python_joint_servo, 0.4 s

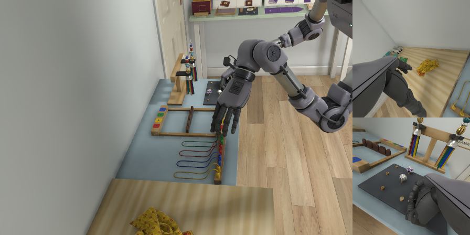R joints -14 35 90 51 -39 7, 404 -433 5, 3 34 -94, 99 -16 -3, 1, tips 16 33 108, 22 55 109, 5 44 69, -11 41 61, -27 38 55. L joints 30 8 115 160 111 -147, 560 266 330, 9 0 -100, -67 -74 -7, 96, tips 15 12 123, 26 -105 124, 5 -106 125, -16 -106 122, -40 -102 103. Torso joints 599. Base. Camera 711 1066 934, 0 -82 -58, -99 8 -11
right.servo_j([-0.241, 0.609, 1.575, 0.889, -0.676, 0.130])
right.gripper.move(0.001)
right.move_thumb(0.016, 0.033, 0.108)
right.move_index(0.022, 0.055, 0.109)
right.move_middle(0.005, 0.044, 0.069)
right.move_ring(-0.011, 0.041, 0.061)
right.move_little(-0.027, 0.038, 0.055)
left.servo_j([0.521, 0.132, 2.009, 2.787, 1.944, -2.557])
left.gripper.move(0.096)
left.move_thumb(0.015, 0.012, 0.123)
left.move_index(0.026, -0.105, 0.124)
left.move_middle(0.005, -0.106, 0.125)
left.move_ring(-0.016, -0.106, 0.122)
left.move_little(-0.040, -0.102, 0.103)
torso.move(0.599)
base.move(0.000, 0.000, 0.000)

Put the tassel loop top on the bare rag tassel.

right.servo_j([-0.255, 0.628, 1.608, 0.882, -0.682, 0.163])
right.gripper.move(0.000)
right.move_thumb(0.017, 0.037, 0.107)
right.move_index(0.022, 0.051, 0.107)
right.move_middle(0.005, 0.044, 0.064)
right.move_ring(-0.011, 0.042, 0.057)
right.move_little(-0.027, 0.039, 0.052)
